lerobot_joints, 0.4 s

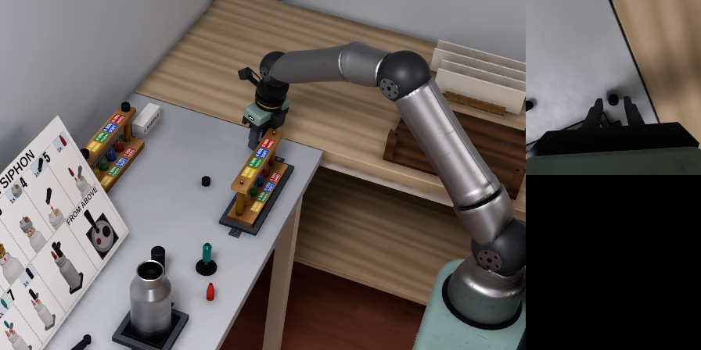R joints 15 41 -9 82 8 50 -6, 629 -225 30, 13 -5 -99, -34 -94 0, 38. Torso joints 482. Camera 126 1301 1354, 23 -71 -67, -93 -37 8
{"j1.pos": 15.3, "j2.pos": 41.2, "j3.pos": -8.8, "j4.pos": 81.9, "j5.pos": 7.9, "j6.pos": 49.7, "j7.pos": -6.5, "grip.pos": 34, "t1.pos": 481.6}

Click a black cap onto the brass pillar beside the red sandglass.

{"j1.pos": 15.5, "j2.pos": 42.3, "j3.pos": -8.6, "j4.pos": 81.9, "j5.pos": 8.0, "j6.pos": 48.5, "j7.pos": -6.6, "grip.pos": 34, "t1.pos": 481.6}
